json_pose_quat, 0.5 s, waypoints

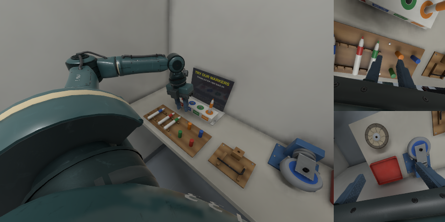R 508 -204 266, 0 0 -100, 0 100 0, 110. L 420 370 102, 12 -19 -97, 18 -96 21, 32. Base. Head 51 41. Camera 82 66 478, 47 59 -66, 78 -62 0
{"right": {"position": [0.508, -0.204, 0.266], "rotation": [0.000, 0.000, 1.000, 0.000], "gripper": 0.110}, "left": {"position": [0.420, 0.370, 0.102], "rotation": [0.103, 0.989, 0.098, 0.048], "gripper": 0.032}, "base": [0.000, 0.000, 0.000], "head": [0.896, 0.723]}

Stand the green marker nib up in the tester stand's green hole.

{"left": {"position": [0.398, 0.388, 0.068], "rotation": [0.032, 0.989, 0.061, -0.129]}}
